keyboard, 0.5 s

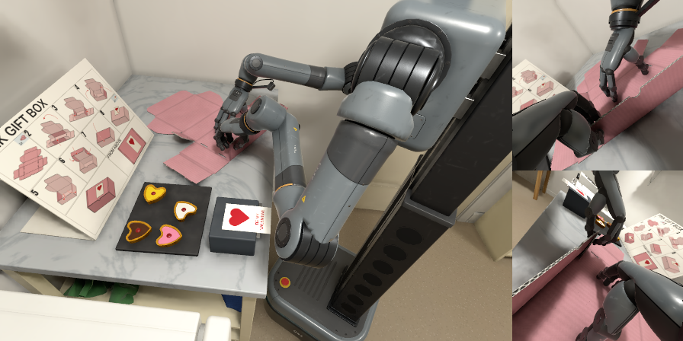R -39 629 836, -4 100 0, -57 -2 -82, 96, tips 18 -10 122, 29 107 123, 6 105 124, -18 106 121. L -33 592 688, -5 100 4, 81 7 -59, 6, tips 17 -41 119, 25 -61 122, 6 -67 123, -15 -69 121. Base. Camera 646, 4 71 70, 100 -6 0

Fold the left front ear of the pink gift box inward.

R> x1 middle 0 1 0 L> d5 r1 w3 k1 l1 x6 thumb 1 -9 -2 index 0 11 -2 middle 0 10 0 ring 1 10 0
